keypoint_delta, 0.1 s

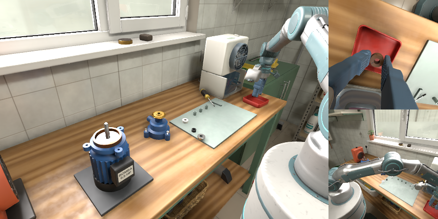R 541 477 1024, -5 100 -5, -73 -7 -68, 29. Base. Camera 539, 2 50 86, 100 -3 0

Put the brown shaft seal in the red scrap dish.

R502511499479499480521502519 B500500500
